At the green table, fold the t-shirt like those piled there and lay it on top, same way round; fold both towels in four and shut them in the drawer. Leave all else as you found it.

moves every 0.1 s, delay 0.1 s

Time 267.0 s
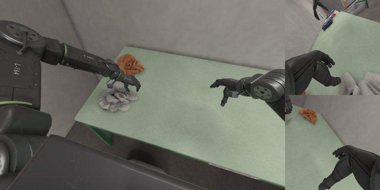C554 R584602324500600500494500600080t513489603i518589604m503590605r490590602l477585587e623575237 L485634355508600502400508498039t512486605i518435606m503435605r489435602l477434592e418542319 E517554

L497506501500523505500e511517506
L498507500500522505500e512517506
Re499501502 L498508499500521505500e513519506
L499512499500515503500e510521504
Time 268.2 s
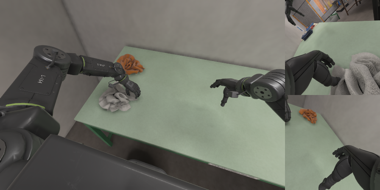C554 R584602324500600500494500600080t513489603i518589604m503590605r490590602l477585587e623575237 L484650355500600500407500536039t512486605i518435606m503435605r489435602l477434592e426560322 E517554

L499510499
L500507499t501500499
L500506499
L500506499
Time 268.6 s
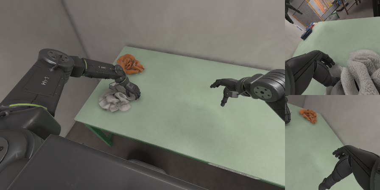C554 R584602324500600500494500600080t513489603i518589604m503590605r490590602l477585587e623575238 L484653356500600500407500536039t512486605i518435606m503435605r489435602l477434592e427563323 E517554

hold
Lt501499501
hold
Lt501498501
hold
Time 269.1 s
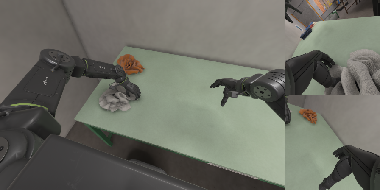C554 R584602325500600500494500600080t513489603i518589604m503590605r490590602l477585587e623575238 L484653356499600501407499536040t513487604i518435606m503435605r489435602l477434592e427563323 E517554

hold
hold
Lt500497501
hold
hold
hold
hold
Lt500497500
hold
hold
Lt500497500
hold
hold
Lt500496500
hold
hold
hold
Lt500497499
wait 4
Lt501496501
Lt501497501i500503500m500501500r500501500l500501500
Lt500495501i500507500m500505500r500505500l500505500
hold
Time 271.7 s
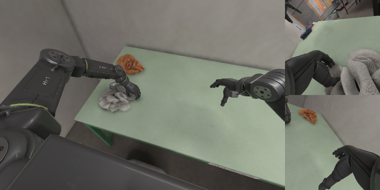C554 R585602325500600500494500600080t513489603i518589604m503590605r490590602l477585587e623575238 L484653356499600501407499536038t513486604i518435606m503435605r489435602l477434592e427563323 E517554

Li500507499m500505500r500505500l500505500
Lt500499500i500507500m500505500r500505500l500505500
Li500506500m500505500r500505500l500505500
Li500505500m500505500r500505500l500505500
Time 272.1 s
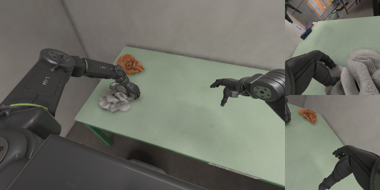C554 R585602325500600500494500600080t513489603i518589604m503590605r490590602l477585587e623575238 L484653356499600501407499536030t512486605i518444605m503441605r489441602l477440592e427563323 E517554

Li500507500m500505500r500505500l500505500
Lt500499500i500506500m500505500r500505500l500505500
Li500507500m500505500r500505500l500505500
Li500507499m500505500r500505500l500505500
